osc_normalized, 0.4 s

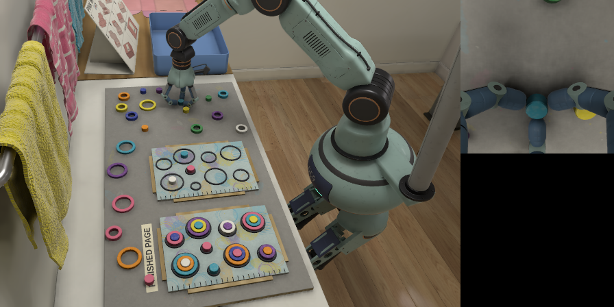R 394 -382 16, 1 -1 -100, 35 94 0, 25, tips 0 -21 133, 18 10 132, -18 10 132. Base. Camera 638 716 839, -28 -68 -68, -95 30 9

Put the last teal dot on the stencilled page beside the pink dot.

[0.000, 0.000, -0.003, 0.000, 0.000, 0.000, 0.79, 0.000, 0.025, 0.000, -0.024, -0.011, 0.006, 0.022, -0.010, 0.006, 0.000, 0.000, 0.000]
